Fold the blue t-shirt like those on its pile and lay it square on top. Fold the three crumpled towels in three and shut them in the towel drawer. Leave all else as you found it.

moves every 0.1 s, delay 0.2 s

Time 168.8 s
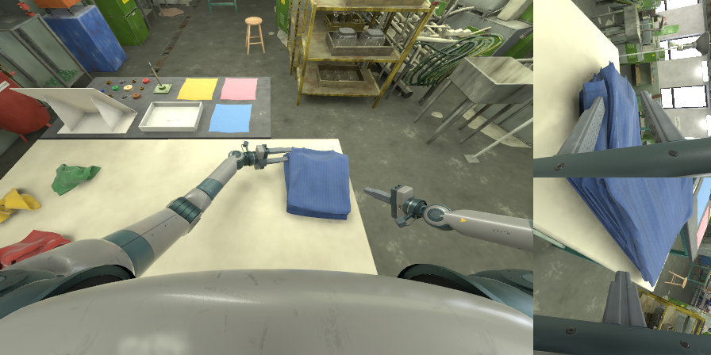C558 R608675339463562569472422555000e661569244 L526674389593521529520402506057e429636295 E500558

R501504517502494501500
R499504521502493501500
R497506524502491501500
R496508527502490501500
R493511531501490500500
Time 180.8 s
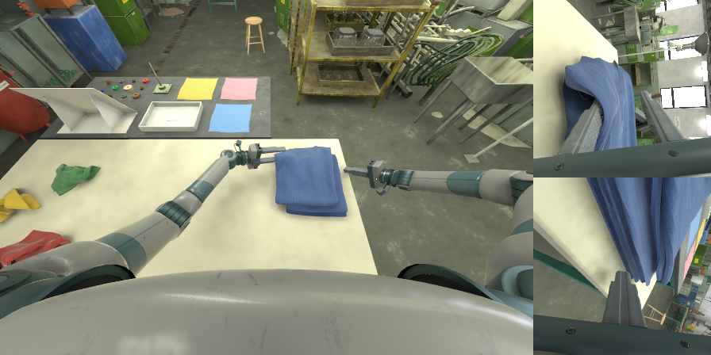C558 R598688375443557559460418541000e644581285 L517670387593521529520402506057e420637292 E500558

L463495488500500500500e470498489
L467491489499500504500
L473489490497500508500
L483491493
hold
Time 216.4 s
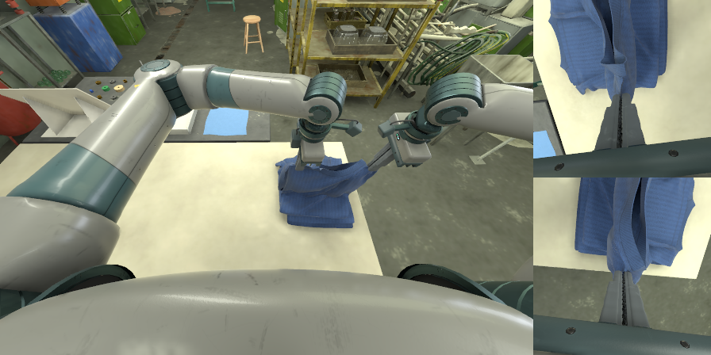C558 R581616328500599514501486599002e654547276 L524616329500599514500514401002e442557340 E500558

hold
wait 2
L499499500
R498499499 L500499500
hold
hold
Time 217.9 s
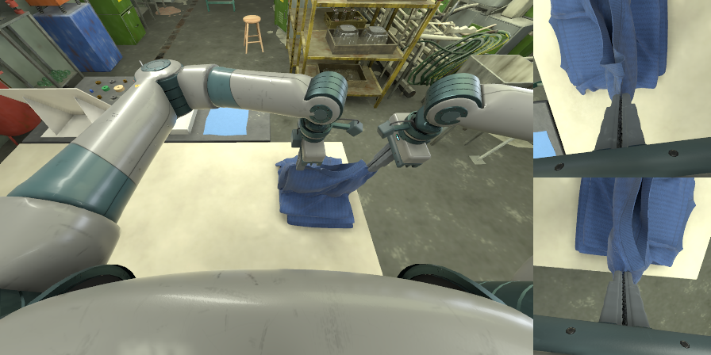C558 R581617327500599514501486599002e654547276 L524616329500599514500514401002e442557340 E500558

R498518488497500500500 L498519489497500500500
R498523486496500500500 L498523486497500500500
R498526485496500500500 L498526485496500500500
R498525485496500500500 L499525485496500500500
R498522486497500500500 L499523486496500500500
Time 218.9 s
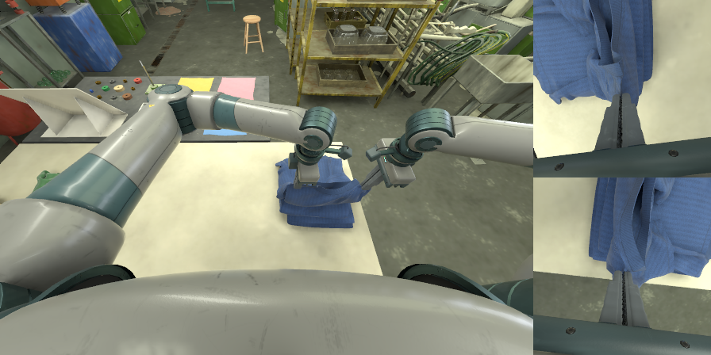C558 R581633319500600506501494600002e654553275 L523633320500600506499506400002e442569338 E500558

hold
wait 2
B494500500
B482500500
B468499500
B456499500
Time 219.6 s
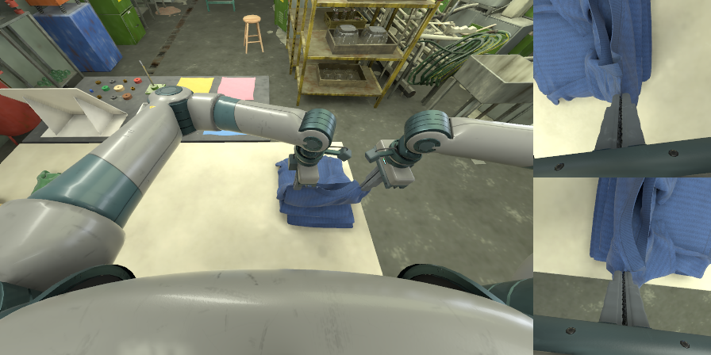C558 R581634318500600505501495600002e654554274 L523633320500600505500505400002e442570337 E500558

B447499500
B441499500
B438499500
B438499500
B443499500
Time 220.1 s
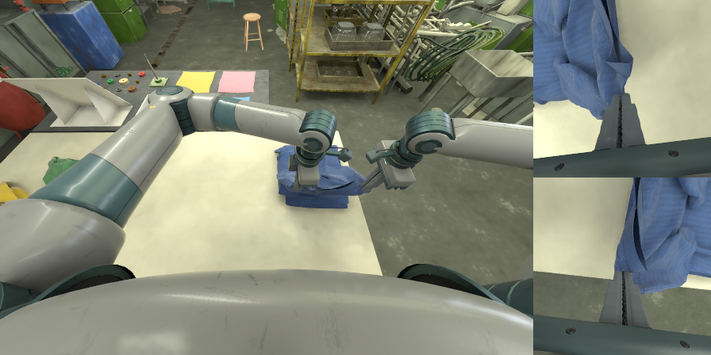C558 R581633318500600506501494600002e654554275 L523633319500600506499506400002e442570338 E500558

B450499500
B459499499
B471499500
B486500500
hold
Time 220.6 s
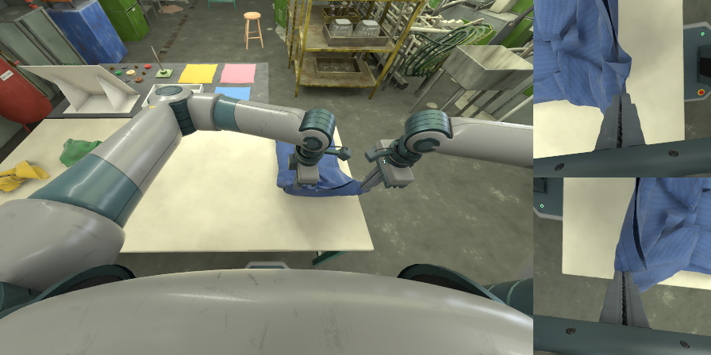C558 R581633319500600506501494600002e654554277 L523633321500600506500506400002e442570340 E500558

hold
hold
hold
hold
hold
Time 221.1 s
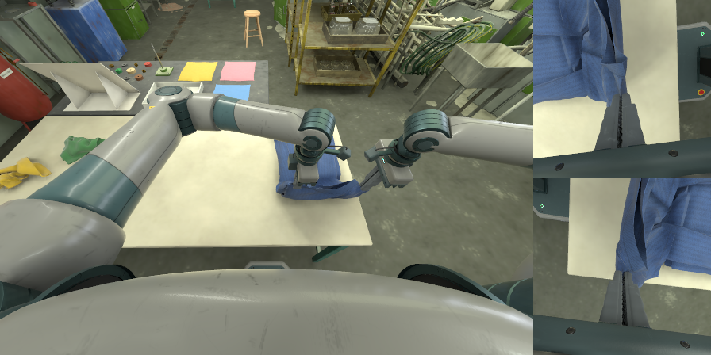C558 R581634319500600505501495600002e654554274 L523634320500600505500505400002e441570337 E500558

hold
L499500501
hold
hold
hold
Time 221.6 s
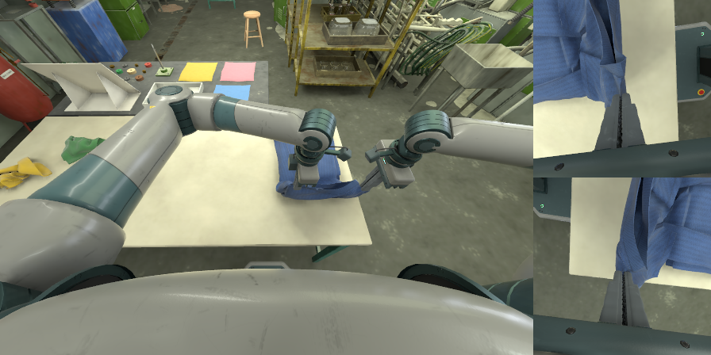C558 R581633319500600505501495600002e654554275 L523633320500600505499505400002e442570338 E500558

hold
hold
R499503496 L499504496
R498508493 L498509493
R498515488 L498515488
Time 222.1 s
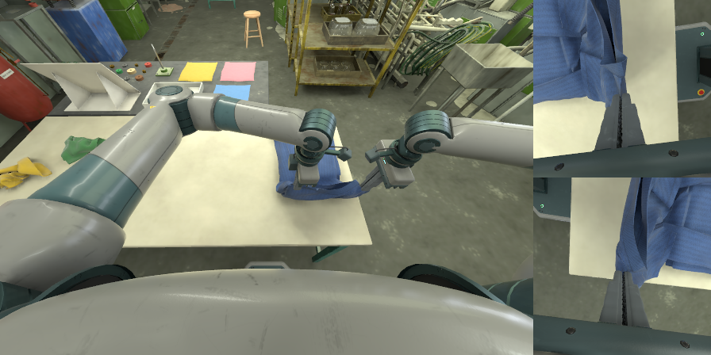C558 R581633319500600505501495600002e654554275 L523633320500600505499505400002e442570338 E500558

R498519484 L498519485
R498523481 L499523482
R499526480 L499526480
R499528480 L498528479
R499529479 L498528479
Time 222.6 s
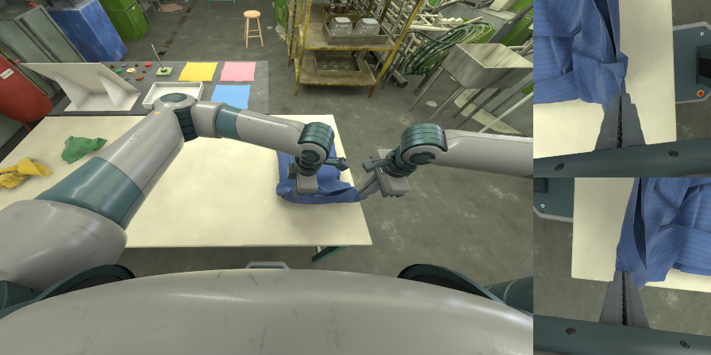C558 R580640314500600505501495600002e655557274 L523640316500600505499505400002e442575337 E500558

R498529479 L498529479
R498528479 L499529480501500499500
R499529480501499500500 L499530480
R499529481 L499530480
R499530481 L499530481501500500500
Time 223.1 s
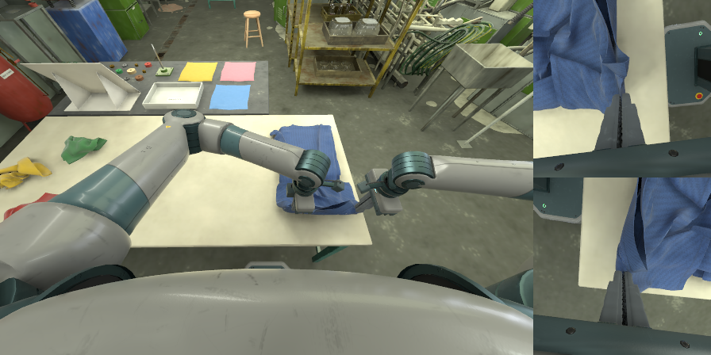C558 R580652306500600505501495600002e655562271 L523652307500600506500506400002e444584334 E500558

R499530481501500500500 L499530481
R499530482e499513497 L499530482
R500530482502500500500e498511498 L499530482501500500500
R499528484e498512498 L499528484502500500500
R499525486502500500500 L499525486
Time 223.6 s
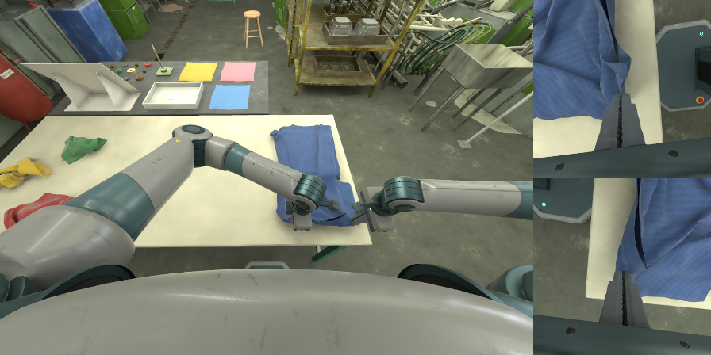C558 R580666298500600506500494600002e655568269 L523665300500600507500507400002e446594330 E500558

R499520489 L499521489
R499515491 L499516492501500499500
R499509495 L499509495
hold
hold
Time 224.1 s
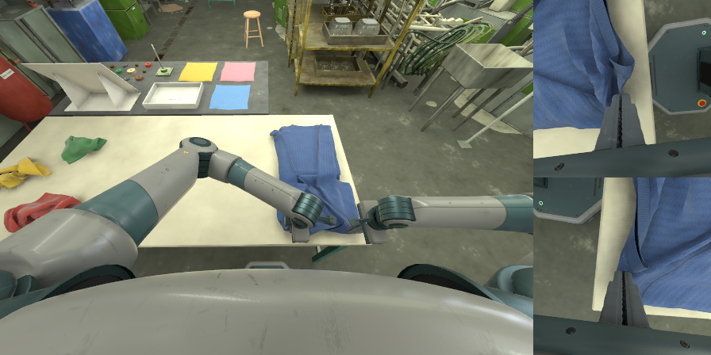C558 R580676293500600509500491600002e654573268 L523676294500600508500508400002e447601326 E500558

L499500499
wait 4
R497499497 L497499498
R495499496 L495499496
R493499494499500500500 L492499494499500500500
R491499492 L491499492
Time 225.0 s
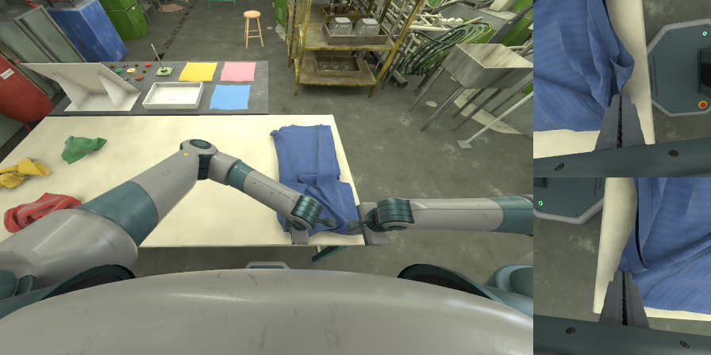C558 R580677293500600509500491600002e654574268 L523677294501600509500509400002e447602326 E500558

R490499490498500500500 L489499491498500500500
R490499489497500500500 L488499490498500500500
R490500488497500500500 L488500489497500501500
R490500488496500500500 L489501487496500500500
R491501488496500500500 L490502488496500500500
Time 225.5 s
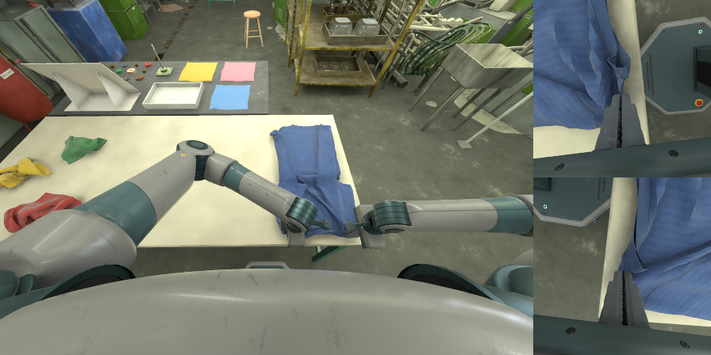C558 R577677290500600507500493600002e653576270 L519677291501600507500507400002e444603326 E500558

R493502489496500499500 L492503489496500500500
R494503490 L494503490
R495503492498500500500 L495502492497500500500
L497501494
R499500496499500500500 L498500497499500500500
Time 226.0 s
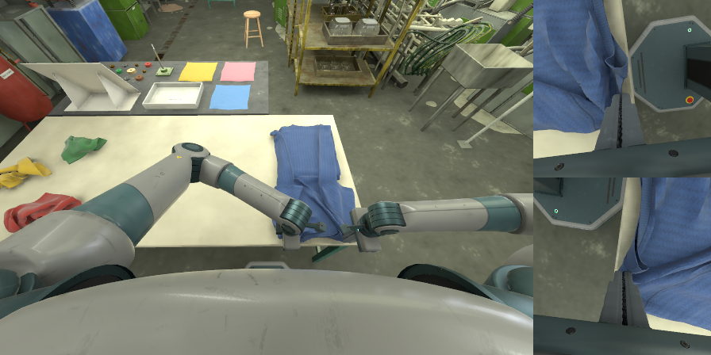C558 R574678285500600501500499600002e651579273 L516678287500600502500502400002e441605325 E500558

R499499498
hold
hold
hold
hold
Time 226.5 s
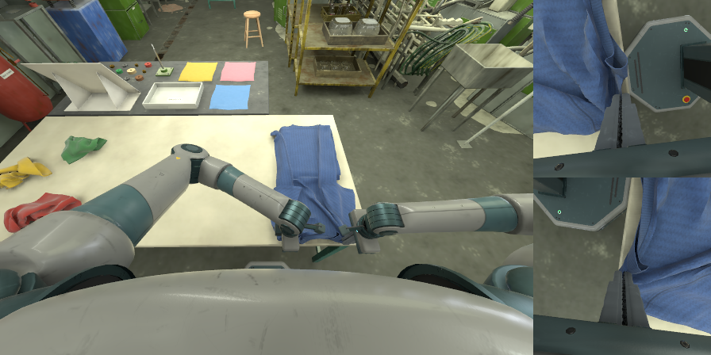C558 R573679284500600500501500600002e650579273 L515679286500600500500500400002e440605325 E500558

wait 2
R499499499500500500524 L499499499500500500523
R499498499500500500534 L499498499500500500533
R499494499 L499494499
R500488500500500500503 L498488500500500500504
R504477502 L495477502
R509469507 L492468505e495479512
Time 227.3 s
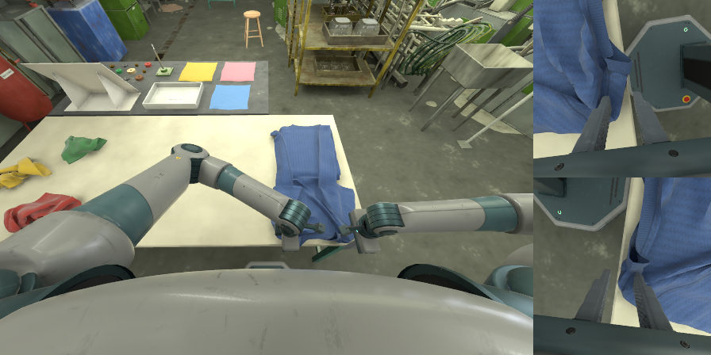C558 R573678284500600500500500600036e650579273 L515678286500600500500500400035e440605325 E500558

R512469510500504500500 L490469507500496500500e492480511
R513475512500508500500 L488476509500492500500
R516479516500513500500 L485481510500486500500
R520479521500517500503 L483480514500482500503
R523479525500519499500 L479479516501479500500
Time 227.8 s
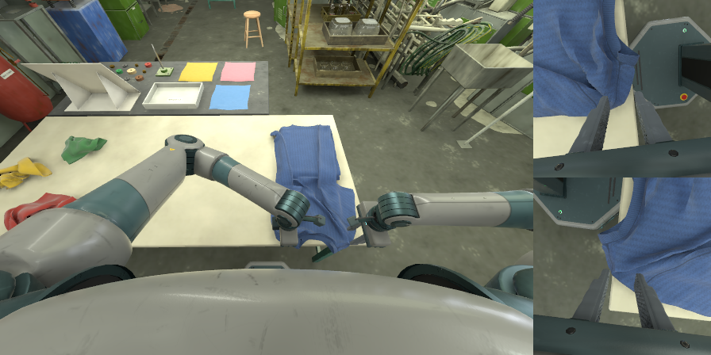C558 R577668287500600500504500600039e654572269 L512668288500600500503500400040e437599328 E500558

R524480526500520499504 L478480518500478500500
R523483527500520500500 L476482519500478500500
R522485527501520500500 L475484521500478500500
R520487528501520500500 L474485521500478500500
R519489527500520499500 L473487522500478500500
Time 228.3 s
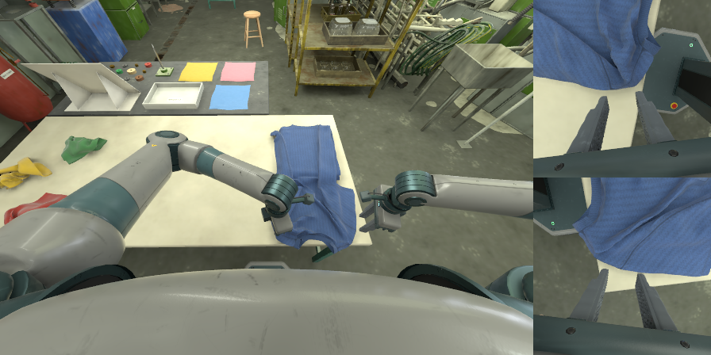C558 R586660297500600500530500595043e658564263 L504660295500600500532500405043e426596329 E500558

R518491528500521499500 L471488523500478501500
R518492529500521500500 L469490525500478501500
R517493529500520500500 L467490527501478500500
R517494529500520500500e498496508 L466491528501478500500
R515494530501520499500e497495512 L465492529501478500500
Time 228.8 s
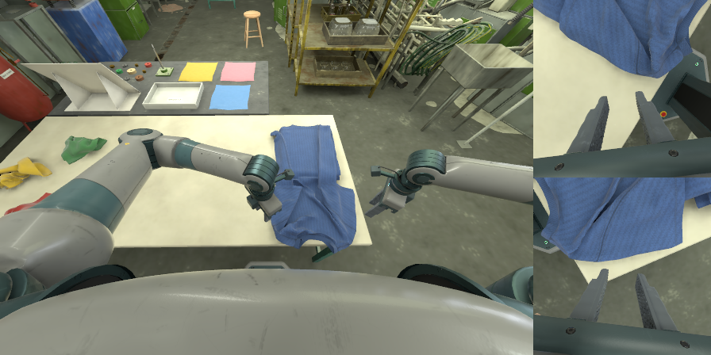C558 R595656310500600500557500582043e659560261 L493654305500600500561500421043e411593328 E500558

R514495530501520499500e497497512 L465494529500478500500
R511496525501517499500 L469496525500481500500
R508498519500513500500 L476497519500486500500
L485498510500492500500
R502499504
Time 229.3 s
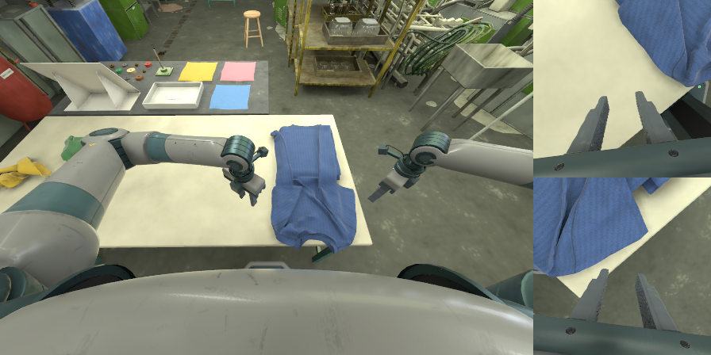C558 R602654322500600500578500562043e658559265 L479651318500600500583500444043e395589323 E500558

hold
hold
hold
R488499502500498500500
R476500506500495500503
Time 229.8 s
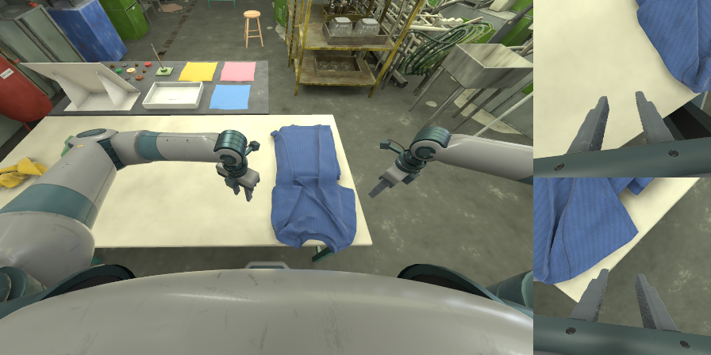C558 R603654325500600500582500557043e658559266 L476651321500600500586500450043e391588322 E500558

R461502511500492500500
R451503514500490499503
R444504515501488500500 L499499500
R442505515501488500500
R442505514500488500500e468514550
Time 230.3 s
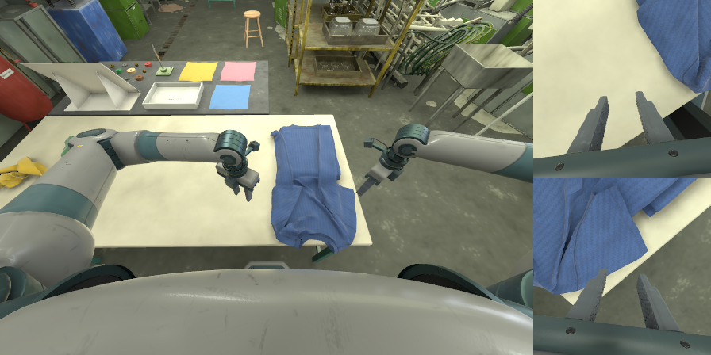C558 R591655329500600500576500564048e654562275 L476651321500600500586500450043e391588322 E500558

R442506513500488500500e464512551
R442507513500490500500
R442508513501492500503
R441509512501494500500
R441510511500496500500
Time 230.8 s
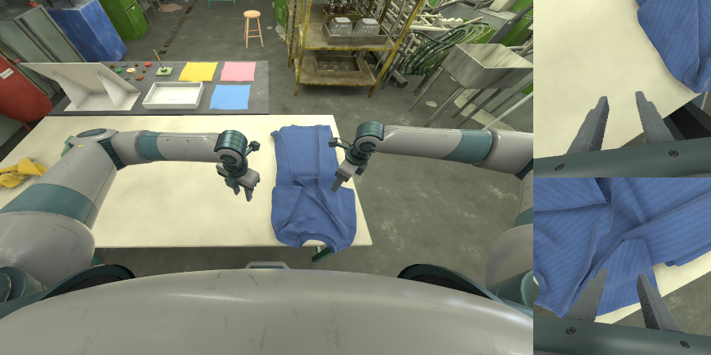C558 R567658335500600500565500576048e641568296 L476651321500600500586500450043e391588322 E500558

R442512511500496500500
R444513510500496501500
R452511508501496501500
R464508505e470509519
R479504502
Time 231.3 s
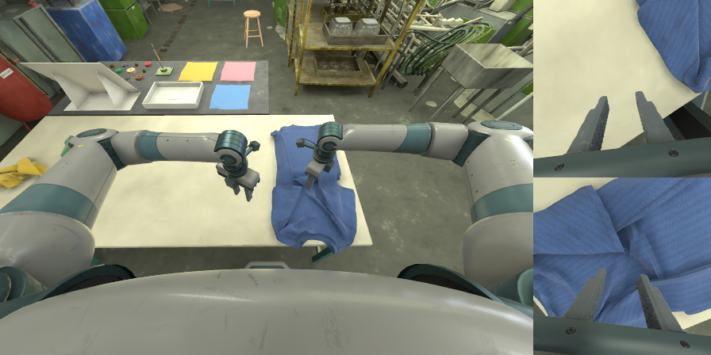C558 R543663341500600499559500581051e622575313 L476651320500600500586500450043e391588322 E500558

R490502500
R497500499
R500499499500500500500
hold
hold
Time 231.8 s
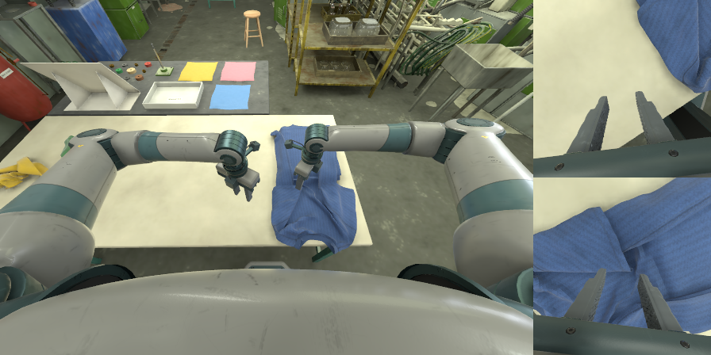C558 R535665342500600500558500581051e614578318 L476651320500600500586500450043e391588322 E500558

R499502500500496500500
R499506500500493500497
R498510500500488500500
R498513500500485500500
R497514501500482500500
R497515501500481500500
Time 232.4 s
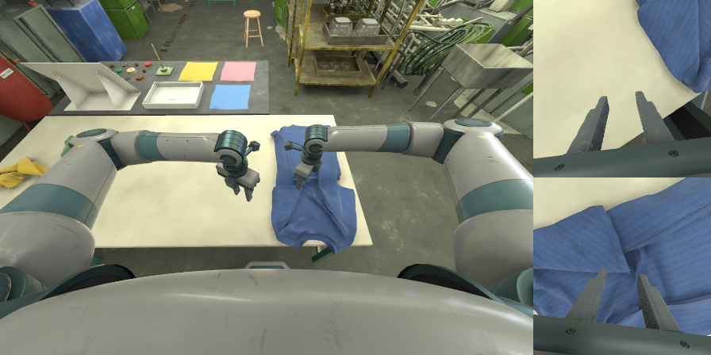C558 R535667342500600500552500585048e614578318 L476651320500600500586500450043e391588322 E500558

R497516501501481500500
R497515501501482500500
R498513500500485500500
R499511500500489500500
R499512499
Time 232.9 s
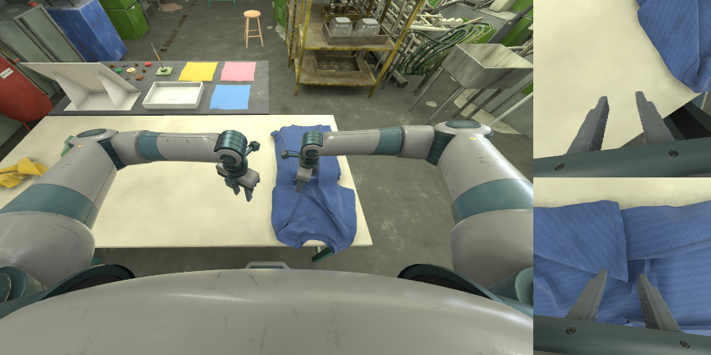C558 R534673343500600500528500596048e611581319 L476651320500600500586500450043e391588322 E500558

R499514499
R499515499
R500513499
R499508497500499500497
R499504495500499500492
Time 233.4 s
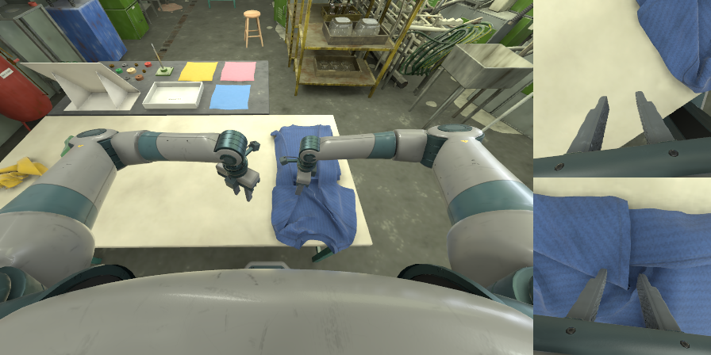C558 R534679343500600500518500598048e610583319 L476651320500600500586500450043e391588322 E500558

R499500494
R499500493500500500491e499499501
R499499493
R499499493500500500492
R498499493
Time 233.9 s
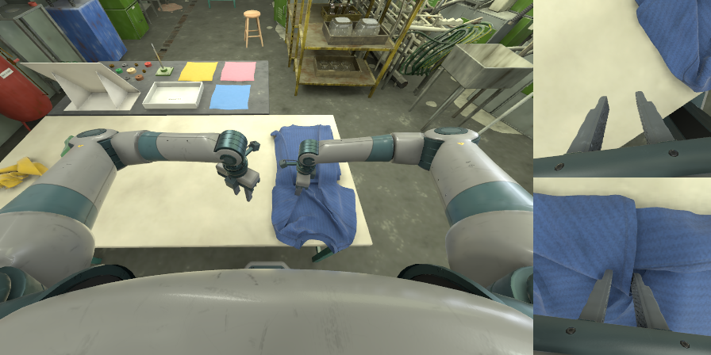C558 R533682342500600500517500598031e610585318 L476651320500600500586500450043e391588322 E500558

R499499493500500500491
R499499493
R499499493
hold
R499500496
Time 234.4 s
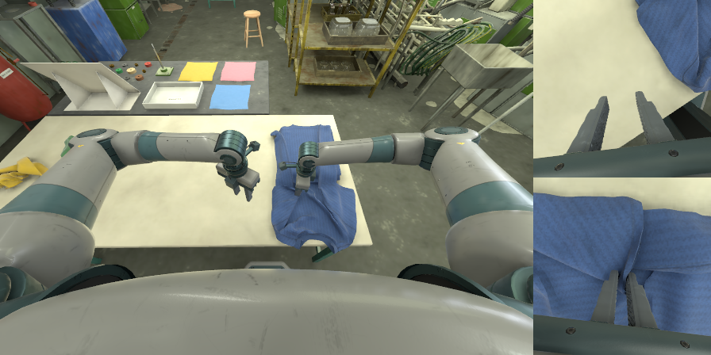C558 R533682339500600500517500598014e610585318 L476651320500600500586500450043e391588322 E500558

hold
R500499498500500500493
R500499499
hold
hold
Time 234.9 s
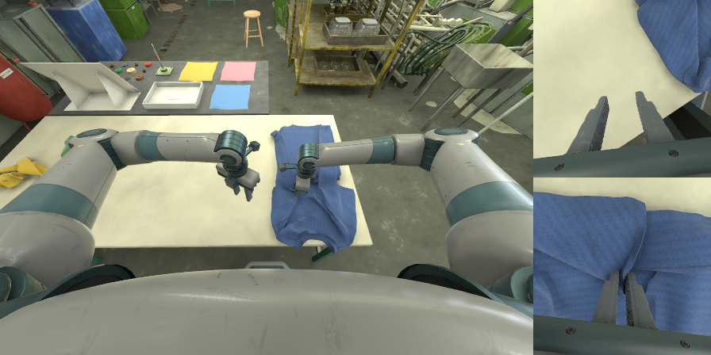C558 R533682338500600500517500598005e610585318 L476651320500600500586500450043e391588322 E500558

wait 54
R501500499
hold
hold
hold
hold
hold
hold
hold
hold
hold
hold
hold
hold
hold
hold
hold
hold
hold
R501494499501502500500
R502488497501504500500
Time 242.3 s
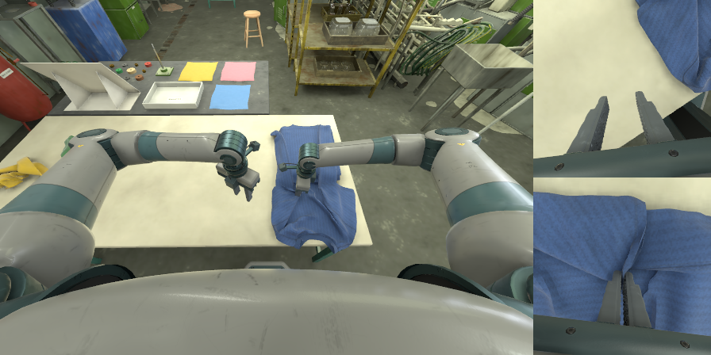C558 R533682338500600500517500598005e610585318 L476651320500600500586500450043e391588322 E500558

R504482495500507500500
R507479493500509500495
R510480491500512500500
R513483489500515500500
R517486486500517500500
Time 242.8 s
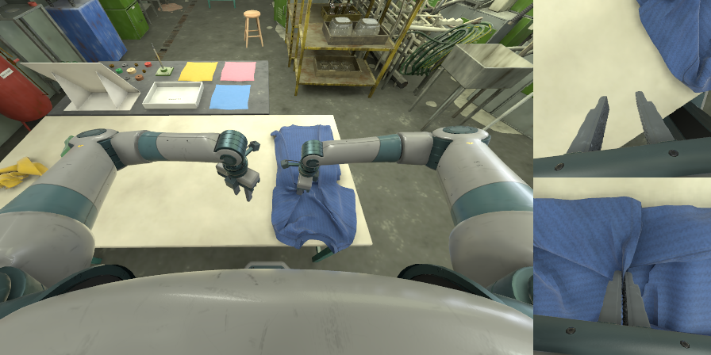C558 R535676337500600500526500597003e613583317 L476651320500600500586500450043e391588322 E500558

R520489485500517500500
R519492485499514500500
R516495488499511499500
R510497492499507499500
hold
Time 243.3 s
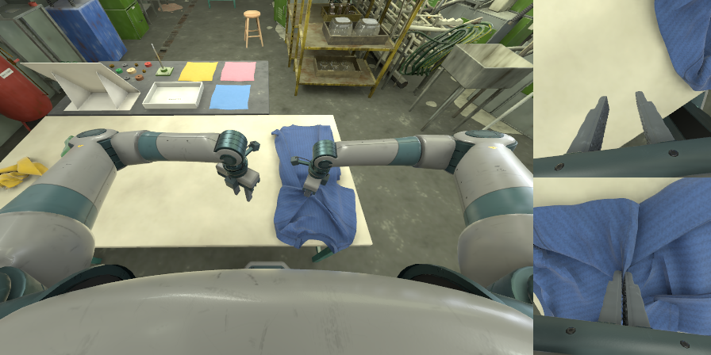C558 R542671331500600500546500589003e621581312 L476651320500600500586500450043e391588322 E500558

hold
hold
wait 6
R495491499e497494505 L489501496500504500500
R488481498e493490510 L477503493500509500500
R479470497 L461506489500514500500
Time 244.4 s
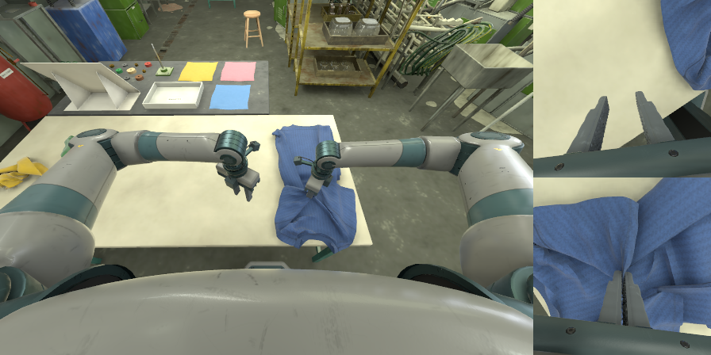C558 R544671330500600500550500586003e623581310 L476651320500600500586500449043e391588322 E500558

R472465496 L450507486500518500500
R467466496 L443508484500521500500
R465472496 L441508484500522500500e444482463
R463481496 L441508484500522500500
R461490496 L443508485500521500500
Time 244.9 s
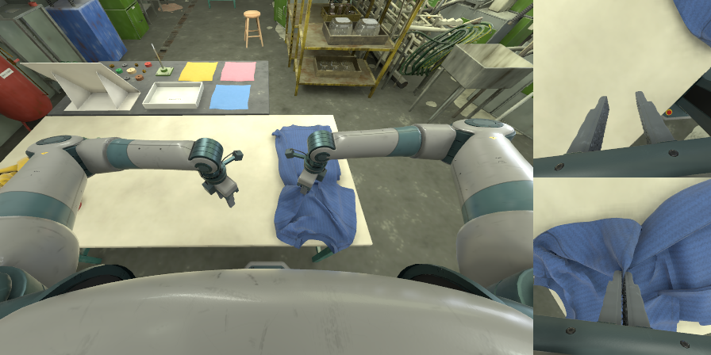C558 R534659329500600500550500586003e617577316 L458654316500600500572500431043e376585313 E500558

R459498496 L452507486500518500500
R456503497 L463505489500514501500
R455507496e456510517 L479502493
R455510497 L491500497500504501500
R457513496501500501500
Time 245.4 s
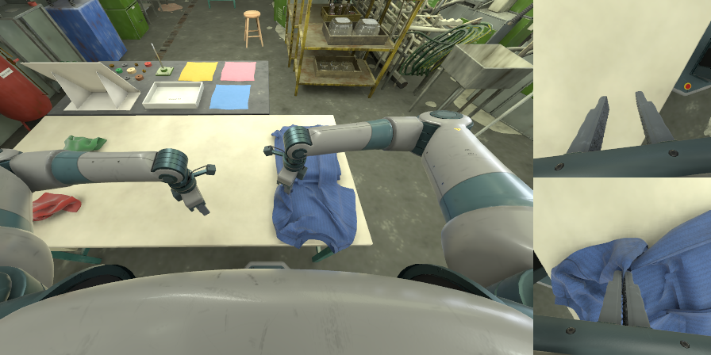C558 R517656329501600499550500586003e603578325 L438657311500600500551500414043e356578297 E500558

R459515496 L500499499
R461518496
R462521496
R463525496
R465527496
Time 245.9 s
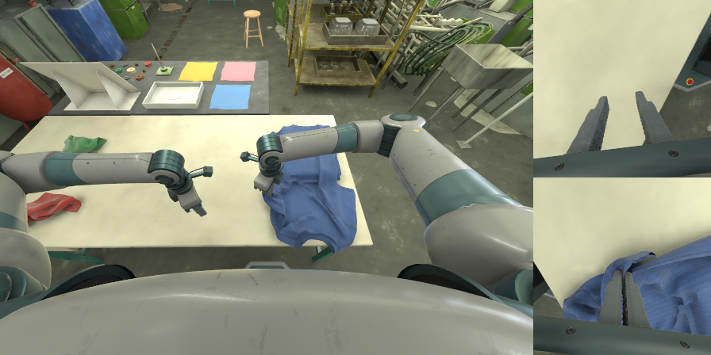C558 R499663328500600500550500587003e584584330 L436657311500600500549500413043e354577295 E500558

R471525497
R479520498
R489511499
R496505499
hold
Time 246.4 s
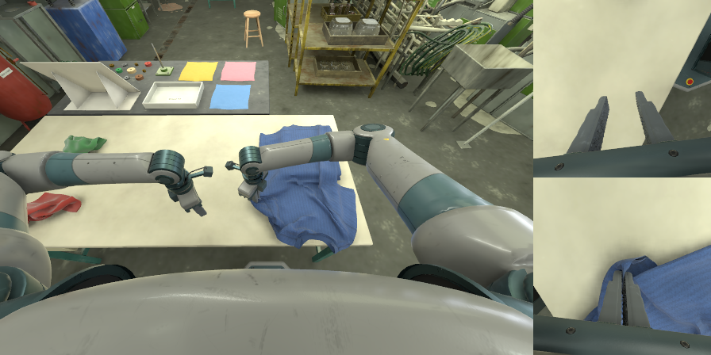C558 R486673327500600500550500587003e570592330 L436657311500600500550500413043e354577295 E500558

hold
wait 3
L502500499
L503500499
R502498499
hold
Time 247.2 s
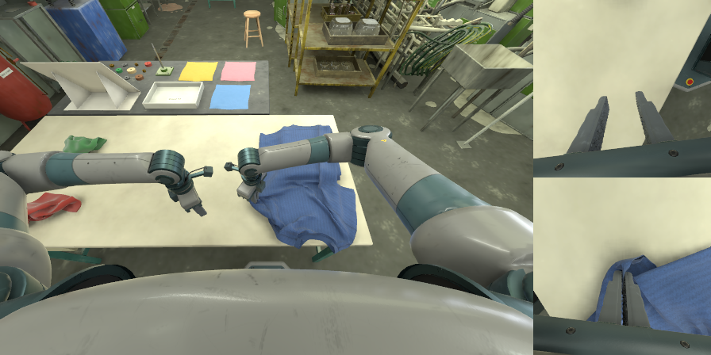C558 R485674327500600500550500587003e569593329 L436657311500600500550500413043e354577295 E500558

hold
hold
R500501499500500500521
R500503499500500500537
R501500499
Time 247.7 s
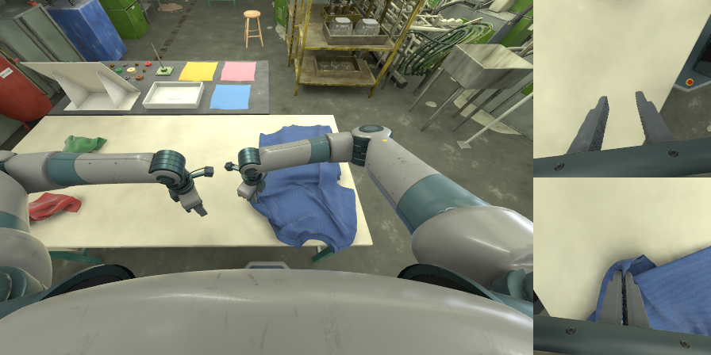C558 R486674327500600500550500587009e569593329 L437657311500600500550500413043e355577295 E500558

R502494499500500500506
R506481498e505487505
R511471496
R520472494500501500500
R528479492 L501499499
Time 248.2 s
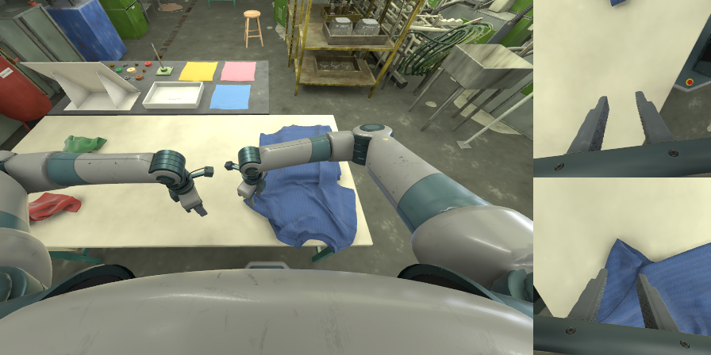C558 R486671326500600500550500587046e570592330 L437658311500600500550500413043e355577295 E500558

R540483490500502500500
R550484488500502500500 L503498499
R557485486500503500500 L509499498500499500500
R559487485500503500500 L518499497500497500503
R559489485499503500500e556486483 L530500495500495500500
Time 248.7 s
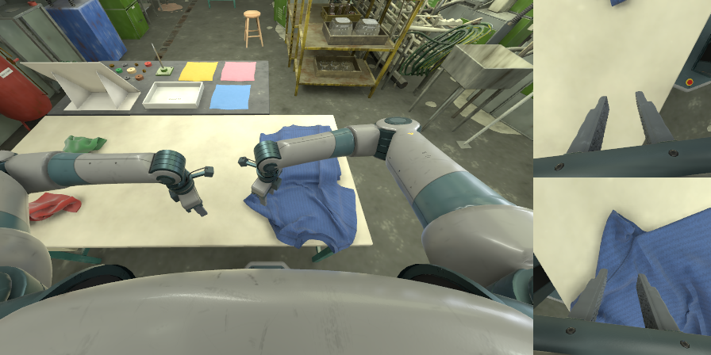C558 R501662323500600501552500585046e583586329 L437658311500600500550500413043e355577295 E500558

R559490484499503499500 L539501495500494500500
R559492484499503499500 L544502494500494500500
R559494483500503499500 L546503494500493500500
R558496483500503500500 L547503494501493500500e545520531
R558498482500503500500 L546503494501493500503
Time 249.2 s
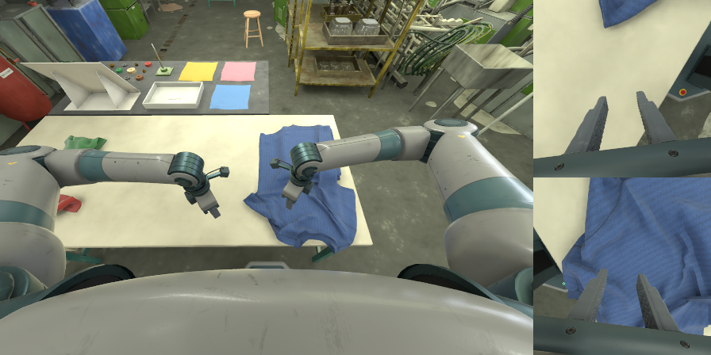C558 R525658317500600500556500583046e607581322 L450658309500600500556500417046e364583304 E500558

R558500482499503500500 L546503494501493500500
R558502482499503499500 L545504494500493500500
R557504482500503499500 L545505495500493500500
R556506482500503499500 L545507496500493500500
R556509481500503500500e545484446 L545508496500492500500
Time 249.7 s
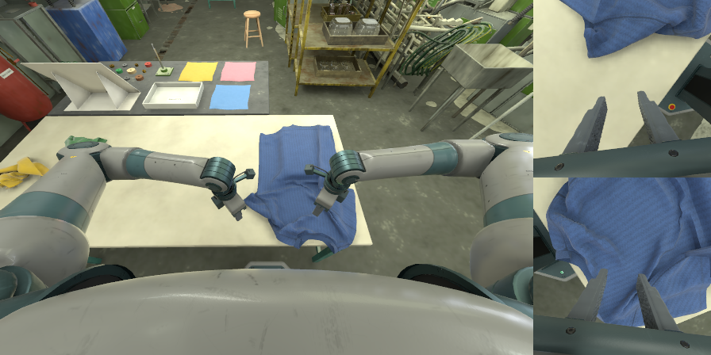C558 R549658310500600500559500580046e630577305 L469660307500600500564501423049e383592315 E500558

R557511480500503500500 L545508496500492499500
R557513480500503500500 L544509497500492499500
R554514480500503500500 L542510497501493499500
R545513483 L536509498501494500500
R534510487500502499500 L527507498500495500500
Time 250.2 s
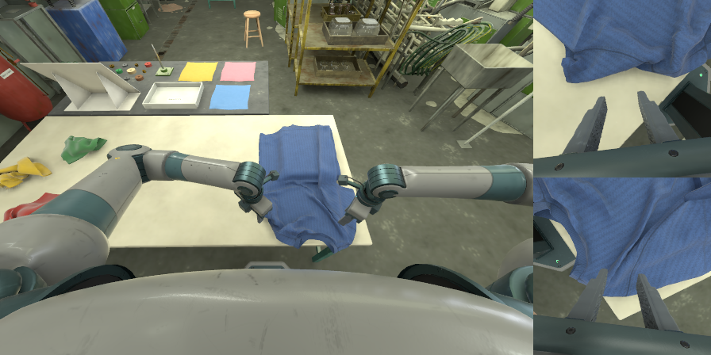C558 R573663302500600500563500578046e649571281 L488664306500600500573500431049e403601321 E500558

R520505492 L515504498
hold
hold
hold
hold
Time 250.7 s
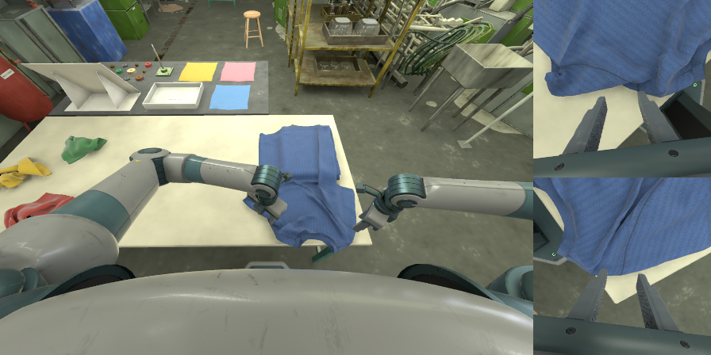C558 R584666298500600500564500576046e656567267 L497666305499600500576500435049e414605322 E500558

hold
R499499499 L499499499
R498499499
hold
hold
hold
